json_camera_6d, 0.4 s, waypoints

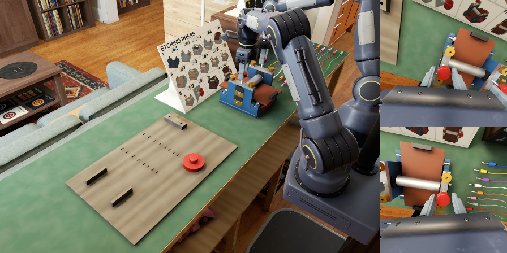R 322 -298 1302, -1 77 63, 42 -57 70, 40. L 214 -214 1199, -1 77 63, 43 -57 70, 40. Base. Camera 773, 1 -77 -64
{"right": {"position": [0.322, -0.298, 1.302], "rotation": [-0.906, -0.275, 0.322, 0.424, -0.571, 0.704], "gripper": 0.040}, "left": {"position": [0.214, -0.214, 1.199], "rotation": [-0.905, -0.275, 0.324, 0.425, -0.572, 0.702], "gripper": 0.040}, "base": [0.000, 0.000, 0.000]}

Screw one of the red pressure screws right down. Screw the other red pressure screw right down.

{"right": {"position": [0.322, -0.297, 1.302], "rotation": [-0.885, 0.289, -0.364, -0.465, -0.563, 0.683], "gripper": 0.040}, "left": {"position": [0.215, -0.215, 1.199], "rotation": [-0.890, 0.278, -0.362, -0.456, -0.565, 0.687], "gripper": 0.040}, "base": [0.000, 0.000, 0.000]}
